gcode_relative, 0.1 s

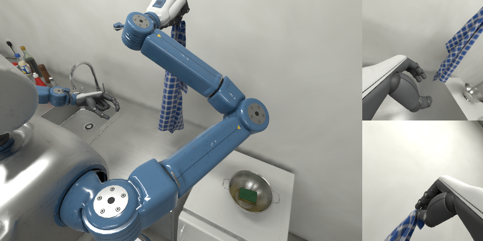R 750 -48 858, 82 -4 -57, 57 -1 82, 0, tips 21 48 175, 33 65 176, 9 66 177, -15 61 80, -31 59 72. L 568 261 344, -3 -86 -51, -100 3 1, 60, tips 21 -26 177, 34 -107 178, 9 -107 178, -14 -57 94, -30 -56 84. Camera -10 -437 1149, 63 29 -72, 45 -89 3

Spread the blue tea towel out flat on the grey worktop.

T1 G91 G1 X3.5 Y0.6 Z1.5 A0.2 B-0.5 C-3.3 S0.4
T2 G91 G1 X-2.8 Y-2.0 Z0.8 A-0.3 B-0.5 C0.5 S60.4
